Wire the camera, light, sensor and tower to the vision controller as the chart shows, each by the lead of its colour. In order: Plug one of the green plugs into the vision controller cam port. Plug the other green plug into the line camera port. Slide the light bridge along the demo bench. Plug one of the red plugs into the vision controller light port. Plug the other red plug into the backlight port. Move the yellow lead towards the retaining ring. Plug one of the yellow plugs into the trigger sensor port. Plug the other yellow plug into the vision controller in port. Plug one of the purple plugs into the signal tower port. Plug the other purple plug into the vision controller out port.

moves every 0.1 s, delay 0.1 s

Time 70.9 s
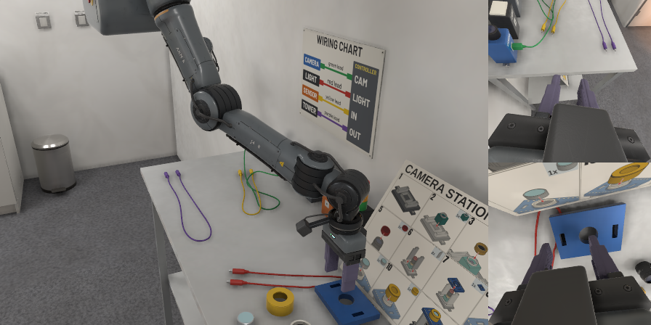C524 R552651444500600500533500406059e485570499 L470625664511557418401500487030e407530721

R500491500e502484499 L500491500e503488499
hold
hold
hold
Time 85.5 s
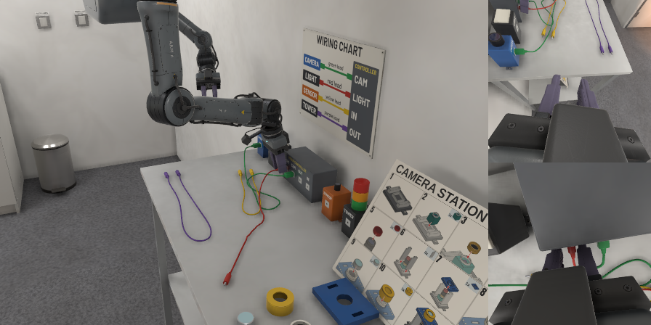C524 R532653584522597508536500407026e458576518 L470620664511557418401500487030e407525720

Re519496486
Re520495487
Re521495488
R499491498
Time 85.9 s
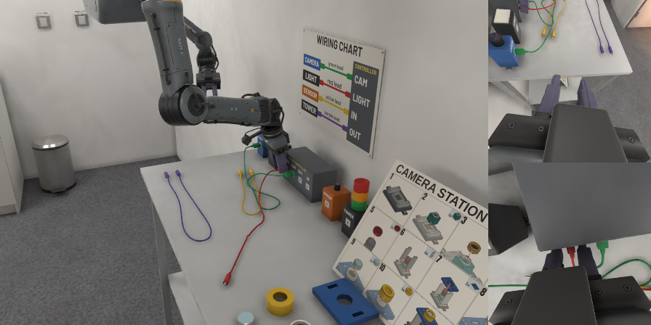C524 R532653584522597508536500407026e465575513 L470620664511557418401500487030e407525720

R495479497e496499493
R489470489
R486464474
R483469459500506500500
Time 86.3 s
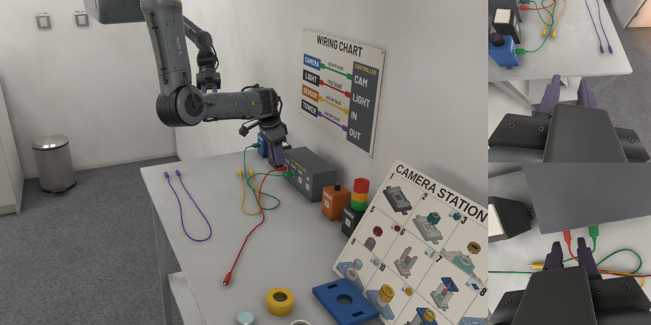C524 R529643581522597509536500407026e464574509 L470620664511557418401500487030e407525720

R483480450500516500500
R484488446500525500500
R484492445500531501500
R484495444500533501500
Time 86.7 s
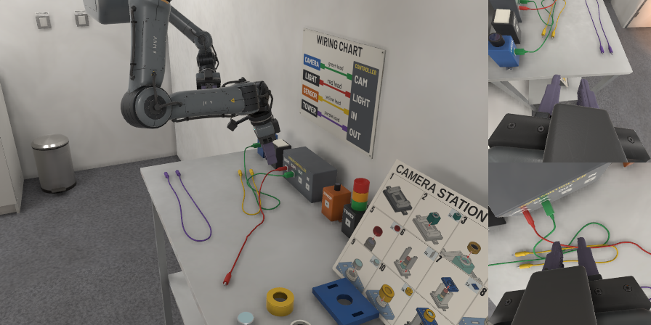C524 R522634559523597503509500400026e445571500 L470620664511557418401500487030e407525720

R484497443499533500500
R484498441499531500500
R484499441500530500500
R483500443500529500500
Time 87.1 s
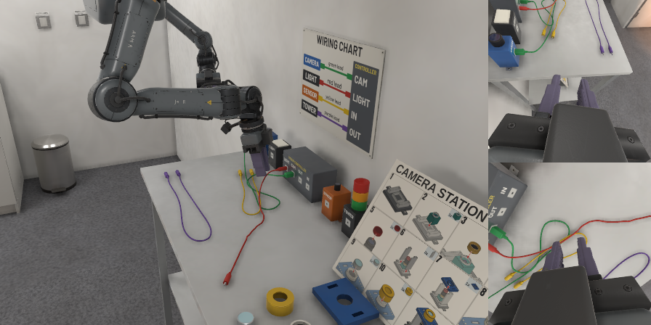C524 R514633533521597492461500408026e428565495 L470620664511557418401500487030e407525720

R484500443500528500500
R485500442500528500500
R485502442499529500500e482501535
R485503442499530500500e494505533
